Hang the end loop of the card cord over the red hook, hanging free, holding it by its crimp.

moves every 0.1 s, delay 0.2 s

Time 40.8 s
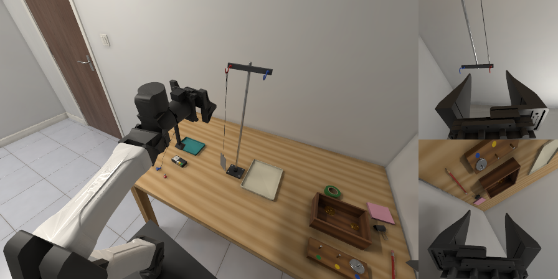C538 R629635283521568570444450566075 L498563380561485578421500561075

hold
hold
hold
hold
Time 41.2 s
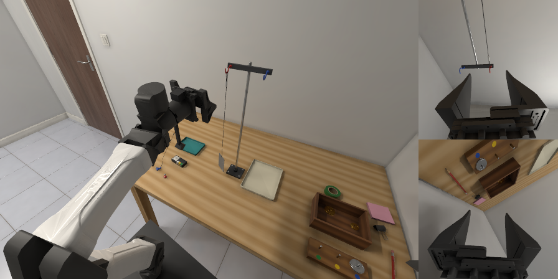C538 R629635283521568570444450566075 L498563380561485578421500561075

hold
hold
hold
hold
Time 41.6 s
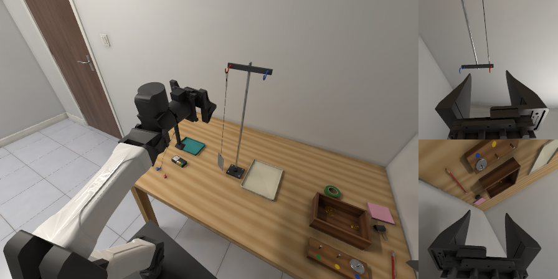C538 R629635283521568570444450566075 L498563380561485578421500561075

hold
hold
hold
hold
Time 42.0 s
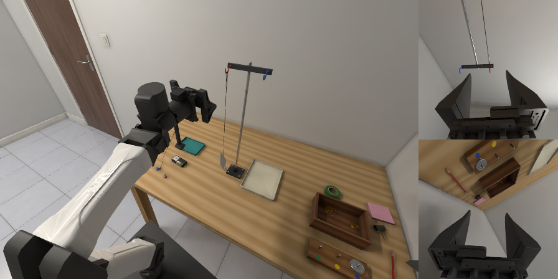C538 R629635283521568570444450566075 L498563380561485578421500561075

hold
hold
hold
hold
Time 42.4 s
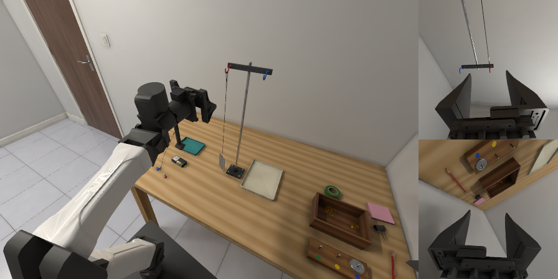C538 R629635283521568570444450566075 L498563380561485578421500561075

hold
hold
hold
hold
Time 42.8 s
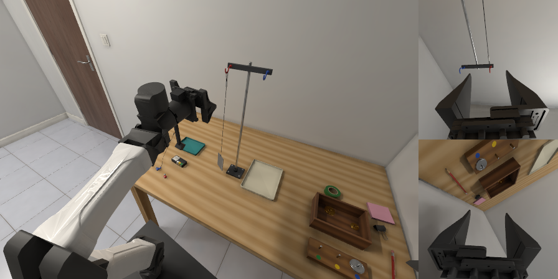C538 R629635283521568570444450566075 L498563380561485578421500561075

hold
hold
hold
hold
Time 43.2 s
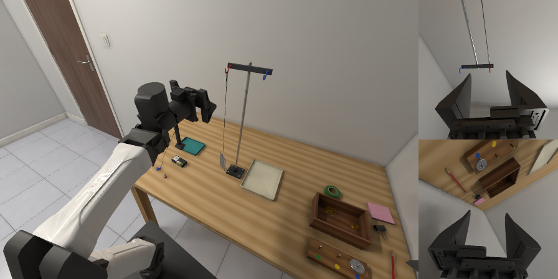C538 R629635283521568570444450566075 L498563380561485578421500561075

done
